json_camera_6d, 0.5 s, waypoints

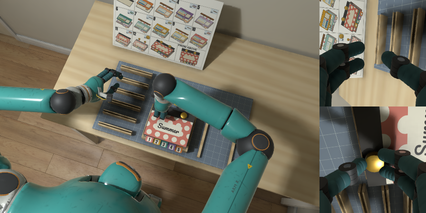R 16 7 980, 1 29 96, -38 88 -27, 13, tips 0 -16 145, 12 14 146, -12 15 146. L -157 -92 936, 53 -34 78, -19 85 49, 20, tips 0 19 146, 12 -18 147, -12 -18 147. Base. Camera 1839, 0 -30 -95
{"right": {"position": [0.016, 0.007, 0.980], "rotation": [0.923, 0.366, -0.120, -0.385, 0.883, -0.269], "gripper": 0.013, "thumb": [0.000, -0.016, 0.145], "index": [0.012, 0.014, 0.146], "middle": [-0.012, 0.015, 0.146]}, "left": {"position": [-0.157, -0.092, 0.936], "rotation": [0.828, 0.409, -0.383, -0.191, 0.848, 0.494], "gripper": 0.020, "thumb": [0.000, 0.019, 0.146], "index": [0.012, -0.018, 0.147], "middle": [-0.012, -0.018, 0.147]}, "base": [0.000, 0.000, 0.000]}

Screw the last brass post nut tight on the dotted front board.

{"right": {"position": [0.016, 0.010, 0.981], "rotation": [0.479, 0.835, -0.270, -0.878, 0.460, -0.135], "gripper": 0.001, "thumb": [0.000, 0.011, 0.130], "index": [0.012, -0.004, 0.138], "middle": [-0.012, -0.005, 0.137]}, "left": {"position": [-0.157, -0.092, 0.936], "rotation": [0.827, 0.409, -0.384, -0.190, 0.848, 0.495], "gripper": 0.020, "thumb": [0.000, 0.020, 0.146], "index": [0.012, -0.018, 0.147], "middle": [-0.012, -0.018, 0.147]}, "base": [0.000, 0.000, 0.000]}
